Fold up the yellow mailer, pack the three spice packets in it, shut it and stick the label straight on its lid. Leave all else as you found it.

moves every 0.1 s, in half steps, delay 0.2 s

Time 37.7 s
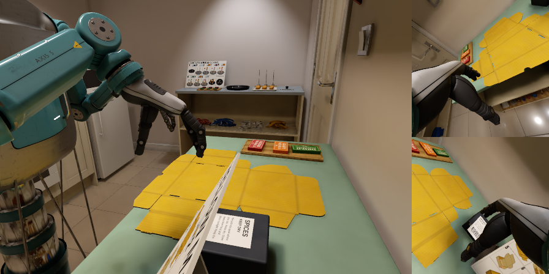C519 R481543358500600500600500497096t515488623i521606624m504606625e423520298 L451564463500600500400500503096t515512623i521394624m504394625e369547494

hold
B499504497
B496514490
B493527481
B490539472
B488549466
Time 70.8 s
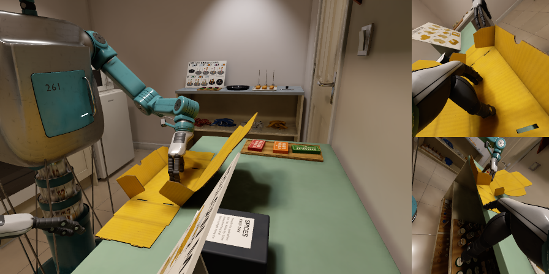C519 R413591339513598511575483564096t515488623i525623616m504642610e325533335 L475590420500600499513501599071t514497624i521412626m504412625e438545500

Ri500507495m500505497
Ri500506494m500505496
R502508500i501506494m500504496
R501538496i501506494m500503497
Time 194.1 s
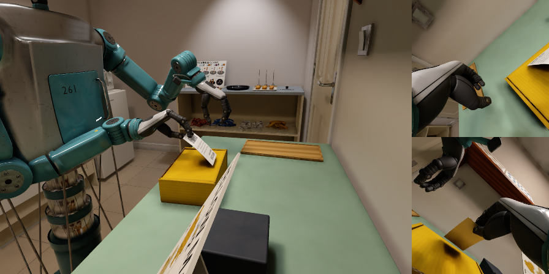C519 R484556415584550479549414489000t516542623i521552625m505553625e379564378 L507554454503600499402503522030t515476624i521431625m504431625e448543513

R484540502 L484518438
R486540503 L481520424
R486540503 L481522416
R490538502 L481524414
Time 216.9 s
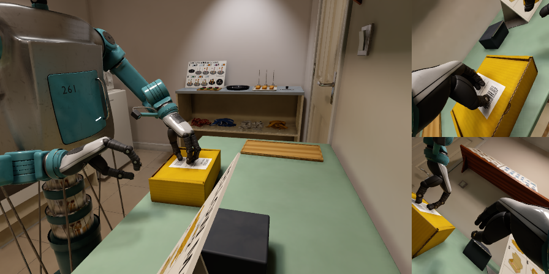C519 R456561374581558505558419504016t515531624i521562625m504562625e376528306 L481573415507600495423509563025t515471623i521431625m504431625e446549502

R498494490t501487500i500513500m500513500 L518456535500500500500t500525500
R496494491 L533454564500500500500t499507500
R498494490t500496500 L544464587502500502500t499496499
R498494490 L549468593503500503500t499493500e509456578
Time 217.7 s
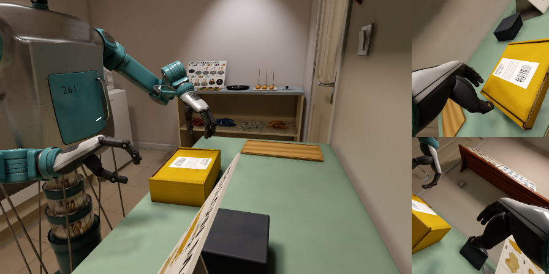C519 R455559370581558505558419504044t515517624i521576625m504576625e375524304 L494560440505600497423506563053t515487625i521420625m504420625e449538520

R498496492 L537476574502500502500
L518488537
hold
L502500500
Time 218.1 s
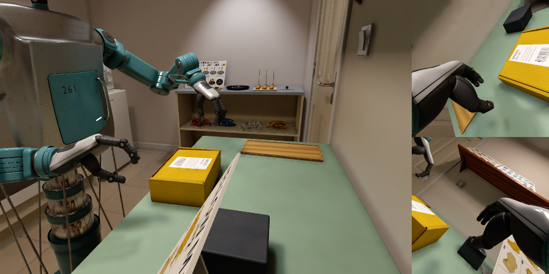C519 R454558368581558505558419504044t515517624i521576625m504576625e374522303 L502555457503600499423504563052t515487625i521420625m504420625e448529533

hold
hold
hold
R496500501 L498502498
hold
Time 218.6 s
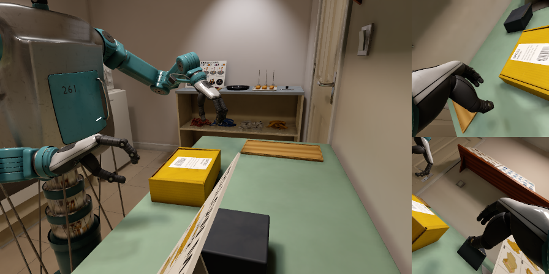C519 R454558368581558505558419504044t515517624i521576625m504576625e374522303 L503554457503600499423503563052t515487625i521420625m504420625e448529533

L500502500
hold
hold
hold
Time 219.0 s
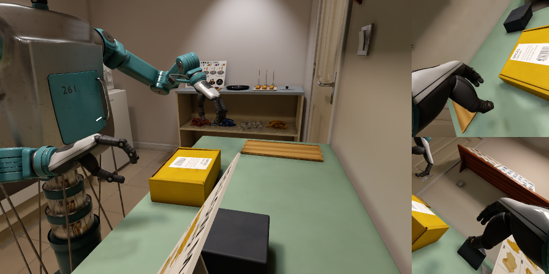C519 R454558368581558505558419504044t515517624i521576625m504576625e374522303 L503555457503600499423503563052t515487625i521420625m504420625e448529533

hold
hold
hold
hold
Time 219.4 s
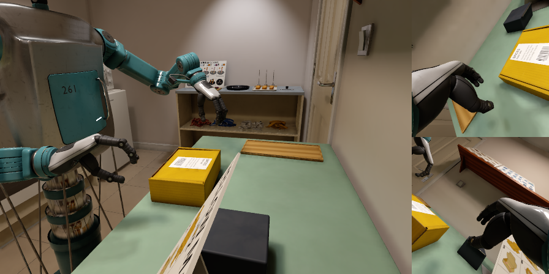C519 R454558368581558505558419504044t515517624i521576625m504576625e374522303 L503555457503600499423503563052t515487625i521420625m504420625e448529533

hold
hold
hold
hold
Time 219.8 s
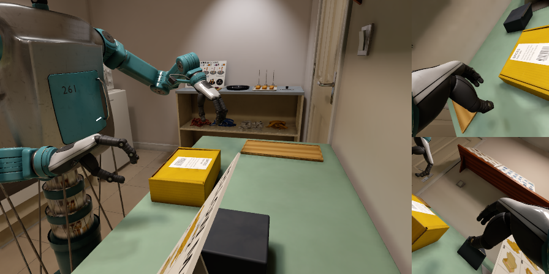C519 R454558368581558505558419504044t515517624i521576625m504576625e374522303 L503555457503600499423503563052t515487625i521420625m504420625e448529533

done
